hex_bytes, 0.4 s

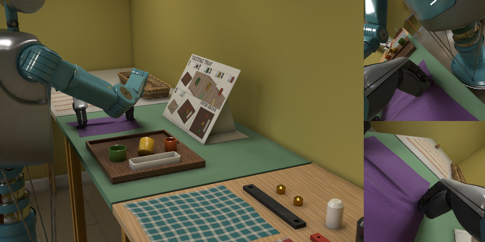R -231 586 1941, 0 100 1, -37 -1 93, 0, tips 16 39 122, 22 51 125, 4 54 123. L -423 586 1855, 1 100 0, -37 1 93, 0, tips 17 -45 120, 20 -58 125, 4 -49 123. Base. Camera 1400, -1 30 96, 100 2 0

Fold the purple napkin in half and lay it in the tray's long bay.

800800800800800800FFF7FB8187FB7F77E97FE80A7E47F5802800809800800800FFF8057E87F08028117F97FC8157FC800800800
